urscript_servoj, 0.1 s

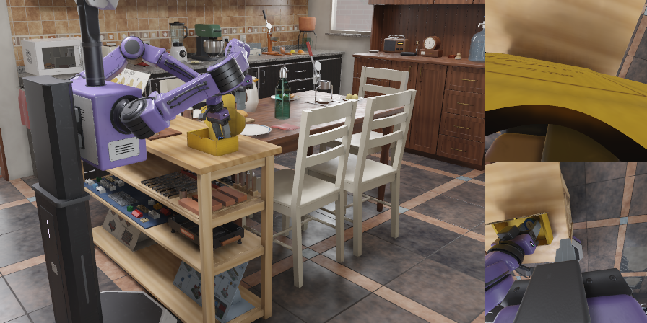R joints 128 44 68 94 -34 -103 79, 534 -187 211, 14 7 -99, 1 -100 -7, 0. L joints 131 -12 38 78 -26 -57 73, 561 -45 60, 27 0 -96, 0 -100 0, 47. Torso joints 672. Base. Camera -639 -1480 571, 64 70 -32, 74 -68 -1
servoj([2.2369, 0.7607, 1.1935, 1.6493, -0.5874, -1.8031, 1.3752]) # right
rq_move(255) # right
servoj([2.2864, -0.2040, 0.6681, 1.3599, -0.4509, -0.9955, 1.2754]) # left
rq_move(126) # left
set_torso([0.672])
set_base([0.000, 0.000, 0.0000])

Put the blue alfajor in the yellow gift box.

servoj([2.2381, 0.7610, 1.1933, 1.6513, -0.5875, -1.8033, 1.3767]) # right
rq_move(254) # right
servoj([2.2313, -0.2381, 0.6258, 1.3544, -0.4900, -0.9161, 1.2742]) # left
rq_move(134) # left
set_base([0.000, 0.000, -0.0001])
